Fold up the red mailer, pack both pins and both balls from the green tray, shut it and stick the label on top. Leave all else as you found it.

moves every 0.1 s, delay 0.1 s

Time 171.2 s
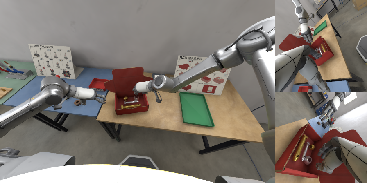C549 R509631361498589545400495506023t515531634i526570635m507570635r489544571e600529325 L435627336496598517403500475103t509510633i525389635m507387635r489457571e359587255 E506550

R512496499505483496500
R511496499504484497500
R507497499503490498500
hold
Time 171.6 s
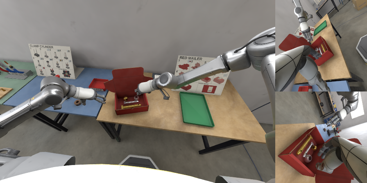C549 R513630361492587549401500484023t515531634i526570635m507570635r489544571e607533323 L435627336496598517403500475103t509510633i525389635m507387635r489457571e359587255 E506550

hold
hold
B501496503
B502486512
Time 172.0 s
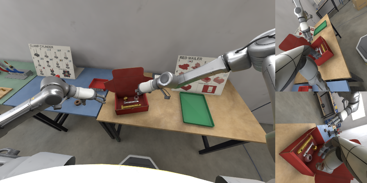C549 R513630362492587550401500484023t515531634i526570635m507570635r489544571e608533323 L435627336496599517403500475103t509510633i525389635m507387635r489457571e359587255 E506550

B504471525
B507458536
B509447544
B510442549
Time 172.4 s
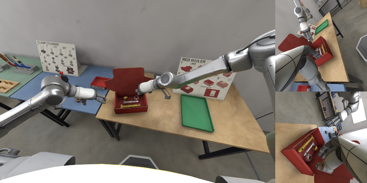C549 R514629362492587550401500484023t515531634i526570635m507570635r489544571e609533323 L436627336496598517403500475103t509510633i525389635m507387635r489457571e360587256 E506550

B510441551
B509446547
B508454539
B505467528
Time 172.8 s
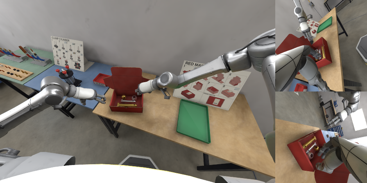C549 R513630362492587549401500484023t515531634i526570635m507570635r489544571e606533323 L434627336496598517403500475103t509510633i525389635m507387635r489457571e358587256 E506550

B503482516
hold
hold
hold
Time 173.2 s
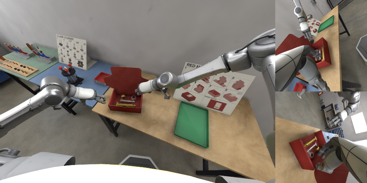C549 R513630361492587549401500484023t515531634i526570635m507570635r489544571e607532323 L434627336496598517403500475103t509510633i525389635m507387635r489457571e359587255 E506550

hold
hold
hold
hold
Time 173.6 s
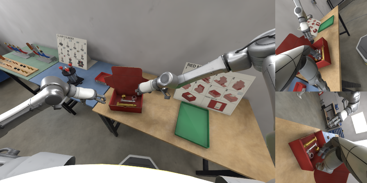C549 R513630362492587549401500484023t515531634i526570635m507570635r489544571e607533323 L435627336496598517403500475103t509510633i525389635m507387635r489457571e359587255 E506550

hold
R504498496503497501500t500498500i500501500m500502500 L501499503505506498500t501496501i500501500m500502500
R508498493506495502500t499495500i500505500m500505500 L502499507511512497500t501493501i500504500m500506500
R511499492508494503500t499492500i500508500m500509500 L502499508514514497500t502490501i501507500m500509500
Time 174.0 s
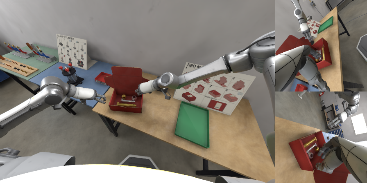C549 R515629360489584552402499481026t515529634i526572635m507572635r489544571e611535321 L435627338500597524401504484099t509506634i525393637m507389635r489457571e359587254 E506550

R509498492508494503500t498490500i500510500m500511500 L502499508514514496500t502490500i501506499m500510500
R509498491507493503500t499491500i500509500m500509500 L501499509513515496500t502491500m500511500
R508498492507493503500 L501499510513515496500t502491500i500505499m500511500
R508499492508494503500 L501500510513514496500t502490500i500507500m500511500
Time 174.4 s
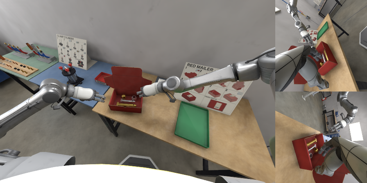C549 R517628358480578560404498471047t513519634i526583636m507583635r489544571e621543315 L436627343512590541401510506077t511494634i526400636m507403635r489457571e359588253 E506550

R509499492508494503500 L501500509513514496500t502490500i500510500m500511500
R509499492507494503500 L501499509514515497500t502491500i500511500m500510500
R509499492507494503500 L501499510514515497500t500498500i500511500m500505500
R509499493507493504500 L501500510513515496500t500498500i500504500m500503500
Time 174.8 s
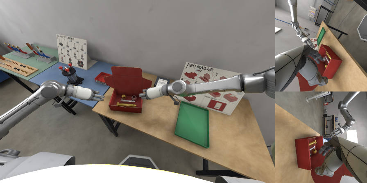C549 R520628355472570566407497463049t513518634i526584636m507583635r489544571e630554307 L436627348526580554405512529054t513484634i526413636m507415635r489457571e361591253 E506550

R509499493508493503500 L501500510513514496500t500502500
R509499493508494503500 L501500511513514496500t500496500i500501500m500503500r500500499
R508498492508494503500 L500500511513514497500t500499500m500501500r501500500
R508499492508494503500 L500500511513515497500i500501500m500501500r501500500
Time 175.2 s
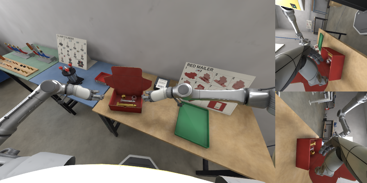C549 R523627353463561570411498454049t513518634i526584636m507583635r489544571e637569296 L437626353543567561414509550050t513483634i526415636m507417635r489457571e364597257 E506550

R509499493508494503500 L501500511513515497500t500499500i500501500m500499500r500500501
R509499493507494503500 L501501511513514496500r499500500
R508499496507494503500 L502501514513513497500
R505498514505496503500 L505499526509509498500
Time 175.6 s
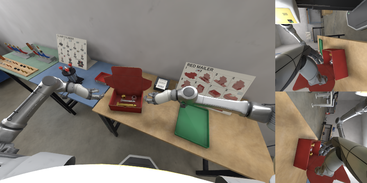C549 R527626351454552572416500446049t513518634i526584636m507583635r489544571e640580285 L438626359559552562427502568050t513482634i526416636m507416635r489457571e369603263 E506550

R503499532 L508498536
R501499528 L506499528500501500500
hold
L500498498
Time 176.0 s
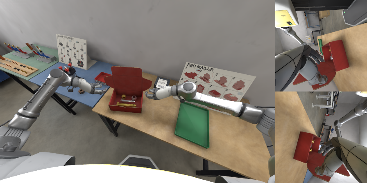C549 R527626360452550572417499445049t513518634i526584636m507583635r489544571e637585286 L440626368562550561430501571050t513482634i526416636m507416635r489457571e373604273 E506550

hold
hold
hold
R501501501 L500501501
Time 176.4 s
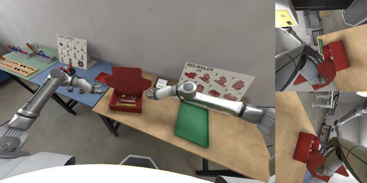C549 R527626360452550572417500445049t513518634i526584636m507583635r489544571e637584287 L440626369561550561429500571050t513482634i526416636m507416635r489457571e373604274 E506550

R501500501
hold
hold
hold
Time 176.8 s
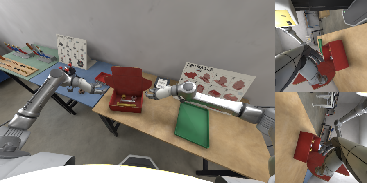C549 R527626360452550572417500445049t513518634i526584636m507583635r489544571e637585287 L439626369561550561429500571050t513482634i526416636m507416635r489457571e373604274 E506550

hold
R502499512500499500500 L503499512
R503499525 L505499524
R503499532 L506499530501499500500
R501499530 L506498528
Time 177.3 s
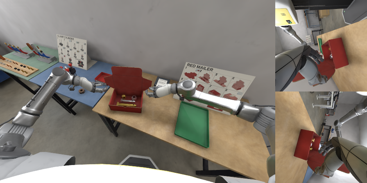C549 R528626367451550572417499444049t513518634i526584636m507583635r489544571e633586291 L441626376562550561429501571050t513482634i526416636m507416635r489457571e377604281 E506550

R495498518 L510497515
R489498506 L514497503
R485499499 L515498497
R485499498 L515499495500499501500
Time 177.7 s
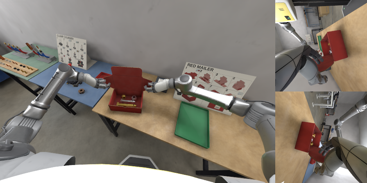C549 R525626374451550571417499444049t513518634i526584636m507583635r489544571e629586295 L445626381561550562429500570050t513482634i526416636m507416635r489457571e380605285 E506550

R488499492501506499500 L511500489500494500500
R491500483500512499500 L506500482500489500500
R491498478500515500500 L505499477500486500500e488506467
R488498479501514501500 L508498477500485500500e490505468
